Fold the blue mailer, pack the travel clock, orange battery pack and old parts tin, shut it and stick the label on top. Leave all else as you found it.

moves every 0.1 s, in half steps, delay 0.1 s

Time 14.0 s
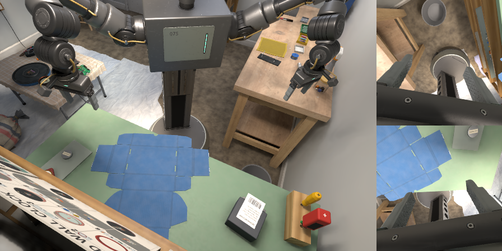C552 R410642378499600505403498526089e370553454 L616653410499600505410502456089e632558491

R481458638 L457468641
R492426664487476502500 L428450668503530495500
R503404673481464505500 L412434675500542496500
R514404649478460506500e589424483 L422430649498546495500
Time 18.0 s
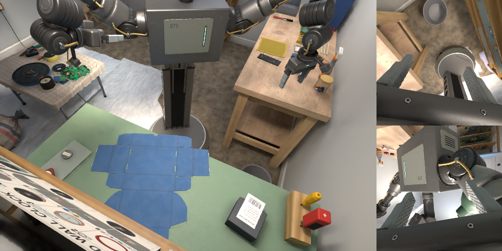C552 R431603430549539578413513548089e378549448 L613647425502600502407502464089e628556489

R520502502 L512506500
hold
R528502504500500500500
hold
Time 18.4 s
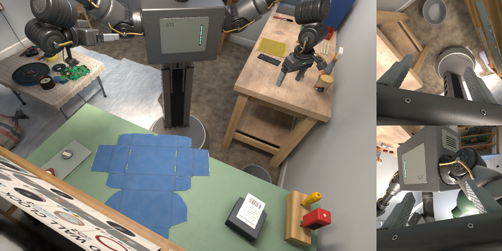C552 R429603430550538578414515548089e379549448 L611647425502600502407503465089e628556488

hold
R491506516 L487494511
R494514515499500497500e528510465 L490504510e484510450
R506530510e527526463 L499526506e484528450
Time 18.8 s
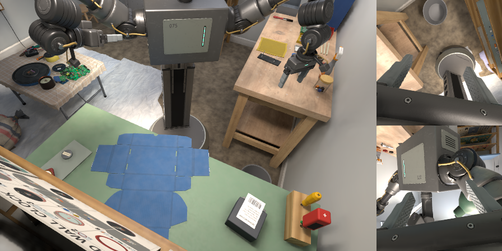C552 R430603429549538578413515548089e378550448 L612647425502600502407503464089e628556489

R515544506498500499500e529542459 L505546503e485542448
R517554502e528550454 L508556502e488548448
R511556504e526552453 L503556504e488550448
R504552509499500497500e529546459 L497548505e486546451
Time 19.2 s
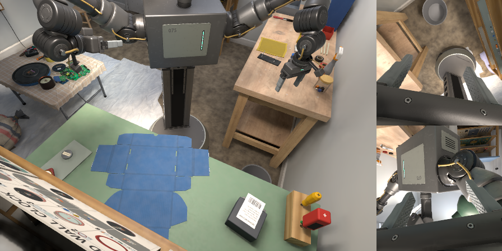C552 R430611430549539578413516547089e376558448 L612655425502600502407503464089e629563488

R503546511e535536465 L494540506e483542452
R507536513e541526472 L498530508e481538455
R510520510500500500500e541512475 Le482526458
R511506509
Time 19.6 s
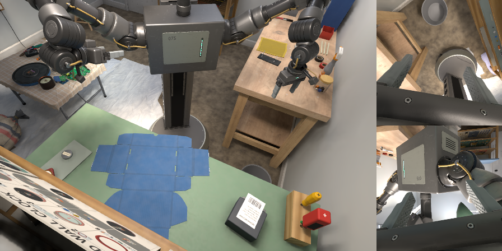C552 R429620430549538578413517546089e376568448 L611664425502600502407503464089e628572488

R510502508498500499500
L498502504
R503504506
R505504507501500498500
